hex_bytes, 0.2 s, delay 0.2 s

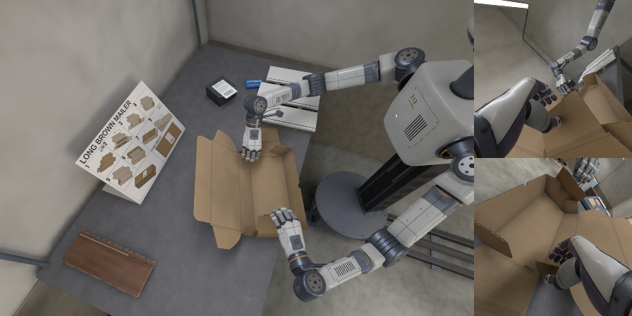R 65 916 559, -10 99 1, 2 1 -100, 32, tips 15 23 124, 21 70 126, 4 70 126, -13 71 121, -27 73 109. L 151 833 245, -28 69 67, 6 71 -71, 34, tips 15 -22 124, 21 -71 125, 4 -71 125, -12 -72 122, -28 -74 109. Base. Camera 982, 0 86 50, 100 0 0

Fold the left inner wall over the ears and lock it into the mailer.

800800800800800800CBB8008008008007F08018007F28018008008007FF7F4801800800800800800800A31800800800800800800800800800800800800800800800800800800
